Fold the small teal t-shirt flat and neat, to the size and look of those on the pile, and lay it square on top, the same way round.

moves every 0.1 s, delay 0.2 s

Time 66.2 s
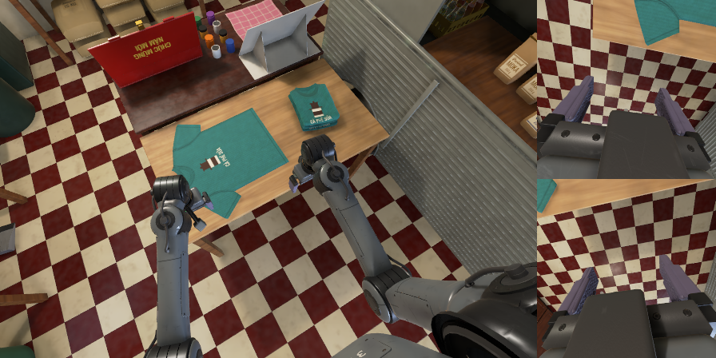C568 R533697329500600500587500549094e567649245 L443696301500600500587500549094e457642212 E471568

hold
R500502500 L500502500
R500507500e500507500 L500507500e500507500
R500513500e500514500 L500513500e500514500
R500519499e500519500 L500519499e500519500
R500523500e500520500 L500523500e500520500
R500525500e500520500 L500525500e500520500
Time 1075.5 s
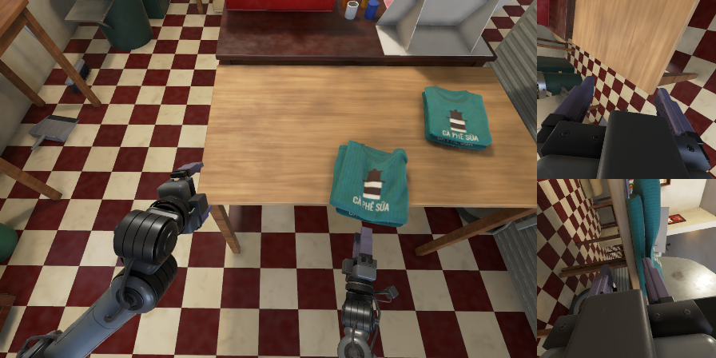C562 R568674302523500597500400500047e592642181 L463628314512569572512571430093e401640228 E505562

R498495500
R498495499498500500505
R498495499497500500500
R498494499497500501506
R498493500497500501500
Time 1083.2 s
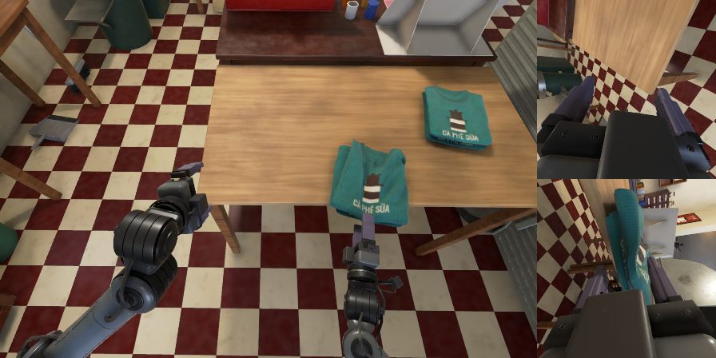C562 R566665305522510597502400510056e596641182 L463628314512569572512571430093e402640229 E505562

R498506488503500499500
R499508490502500499496
R499508493502500500500
R499509496502500500500
R500509498502500499500
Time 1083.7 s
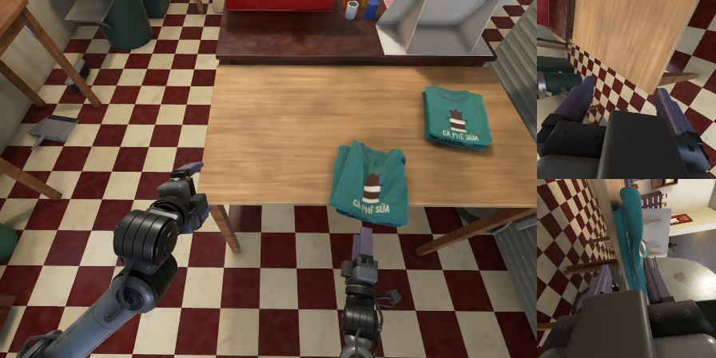C562 R565667299522505597501400505049e595640178 L463628314512569572512571430093e401640229 E505562

R500508500502500499500
R501508501
R501507501501500500497
R501506501
R501505501501500500500
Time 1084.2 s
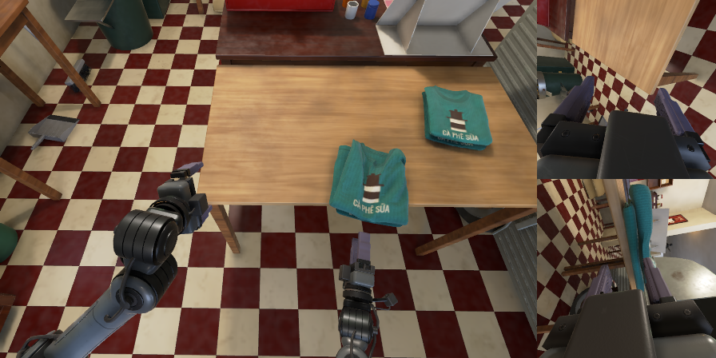C562 R565672298522501597500400501049e593641178 L463628314512569572512571430093e401640229 E505562

R501503501
R501503501
hold
hold
hold
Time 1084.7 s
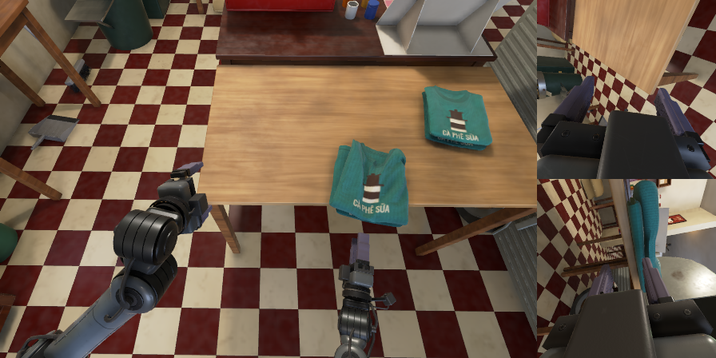C562 R566674298522500597500400500046e592642179 L463628314512569572512571430093e401640229 E505562

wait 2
R500500501
R500500503
R501500505
R502499506
R502499507
R503500507
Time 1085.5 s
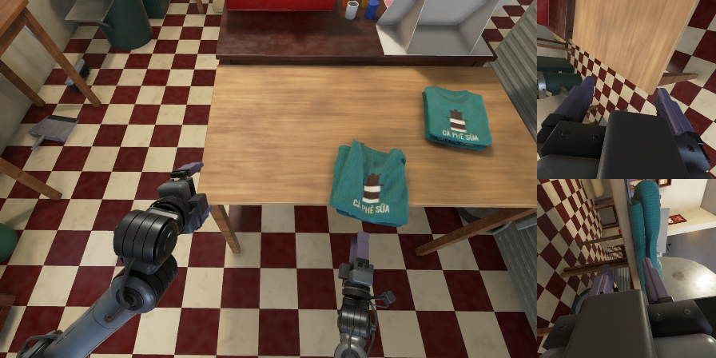C562 R566674300522500597500400500046e592642180 L463628314512569572512571430093e401640228 E505562

R502500507
R502500507
R502500506
R502500506
R502500507
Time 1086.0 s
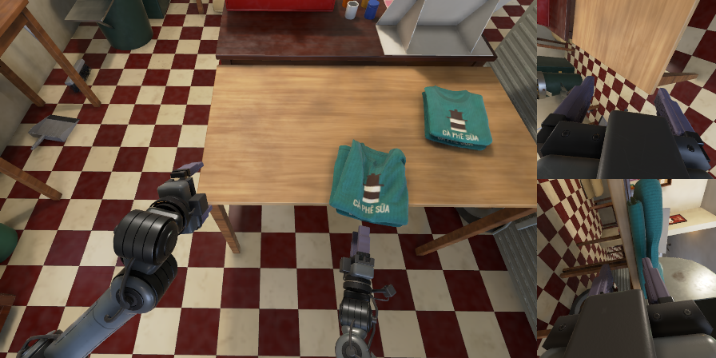C562 R567674304522500597500400500046e592643183 L463628314512569572512571430093e401640229 E505562

R501499507
R501499505
R501500503
hold
hold
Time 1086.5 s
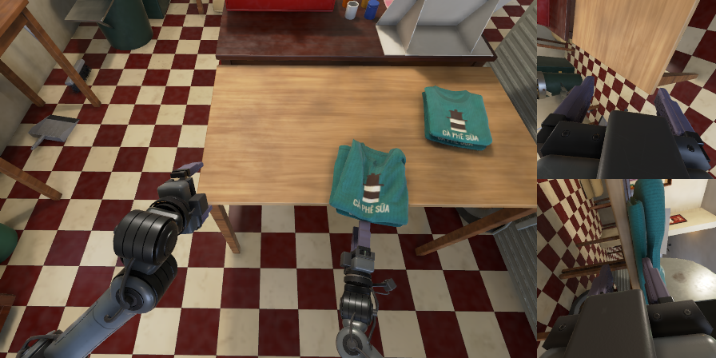C562 R568674307522500597500400500046e592643185 L463628314512569572512571430093e401640228 E505562

R500499500
R500498500
R501497501
R501496501
R500496501
R500496500
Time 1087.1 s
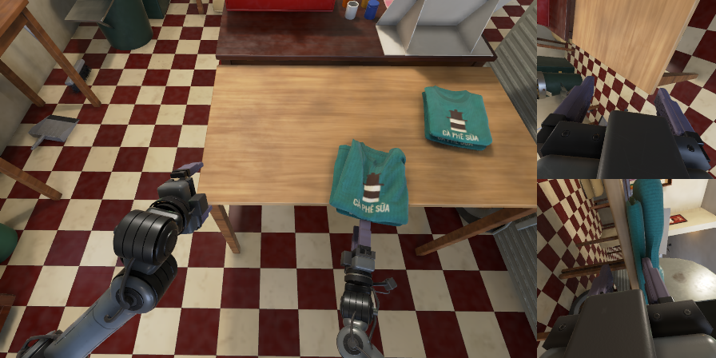C562 R568673307522500597500400500046e592643185 L463628314512569572512571430093e401640229 E505562

R500496500
R500496501
R500497501
R500497501
R500498502
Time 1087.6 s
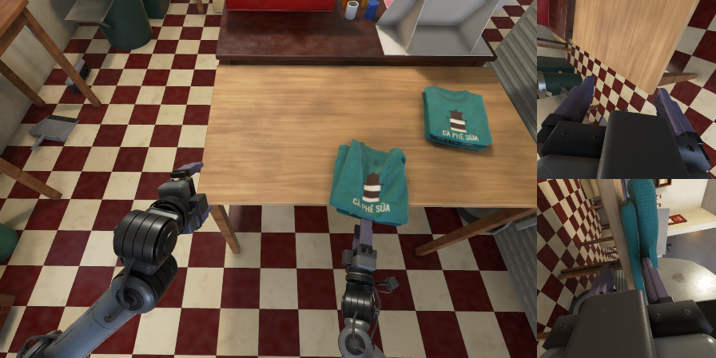C562 R568671308522500597500400500046e593642184 L463628314512569572512571430093e401640229 E505562

R500499502
R501499503
R501500503
R501500503
R501500503
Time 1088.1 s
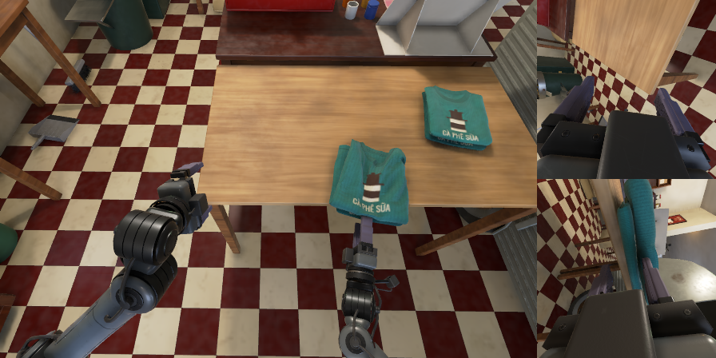C562 R568670309522500597500400500046e593643185 L463628314512569572512571430093e401640228 E505562

R500500503
R500499502
hold
hold
hold
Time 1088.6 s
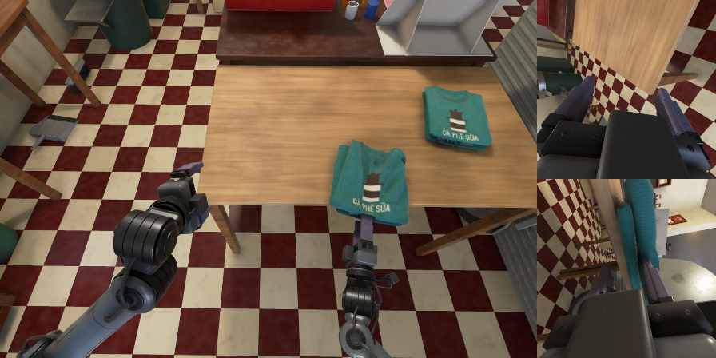C562 R569670310522500597500400500046e593643186 L463628314512569572512571430093e401640228 E505562

R500500499
R500500497
R499501495499500500500
R499501494
R499501494499500500500
R499501495498500500500
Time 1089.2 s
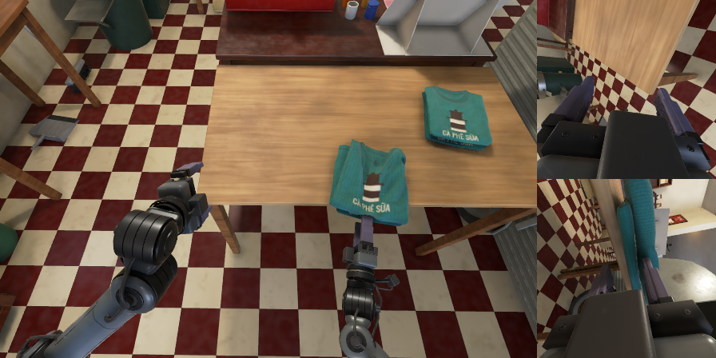C562 R568670308522501597500400501046e593642185 L463628314512569572512571430093e401640228 E505562

hold
R500500499499500501500
R500501500
R500501500499500500500
R501501501
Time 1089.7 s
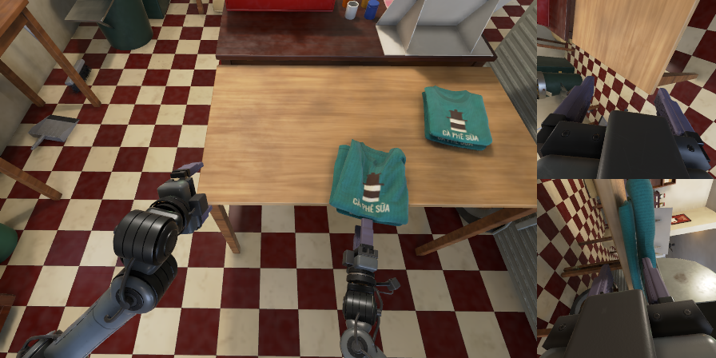C562 R568670307522504597501400504046e594642183 L463628314512569572512571430093e401640228 E505562

R501501501499500500500
hold
hold
R501500501
hold
R501500501
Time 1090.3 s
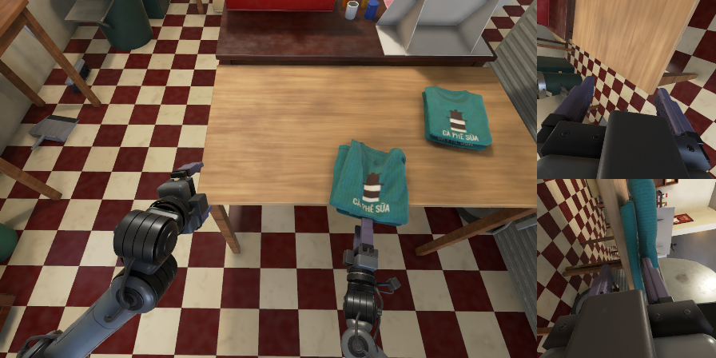C562 R568671307522505597501400505046e594642184 L463628314512569572512571430093e401640228 E505562

R500501502
R500500503
R500500503
R501500503
R501500502
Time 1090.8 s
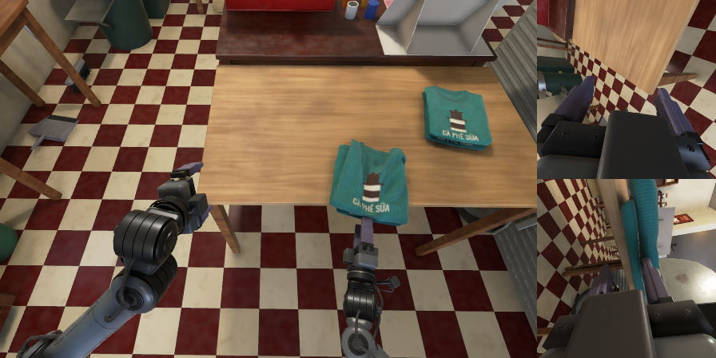C562 R569671308522505597501400505046e594642184 L463628314512569572512571430093e401640228 E505562

R501500502
R501500503
R500500503
R500500503
R500500503
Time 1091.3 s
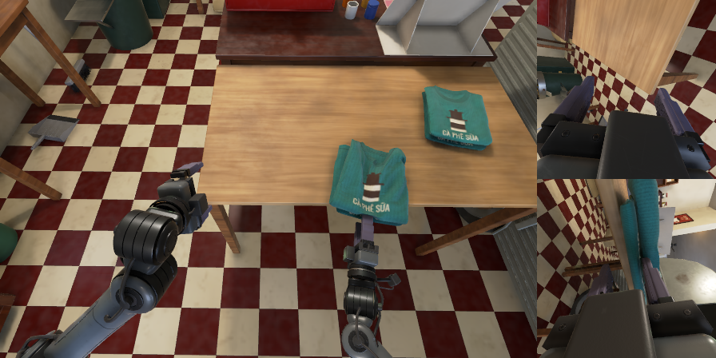C562 R569671310522505597501400505046e594642185 L463628314512569572512571430093e401640229 E505562

R501501503
R501501503
R501501504
hold
R500500503
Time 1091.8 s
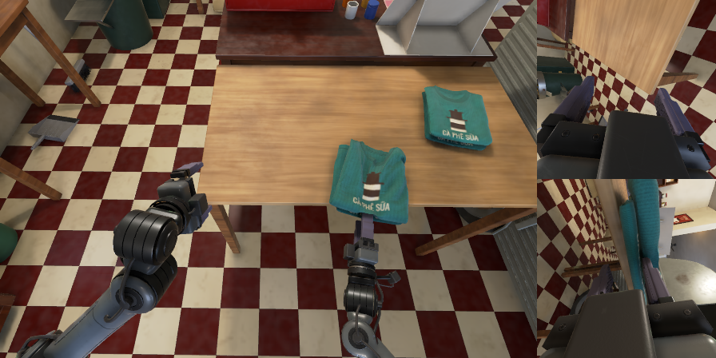C562 R569671311522505597501400504047e594642187 L463628314512569572512571430093e401640229 E505562

hold
hold
R501501501
hold
hold
L505500501500501500500
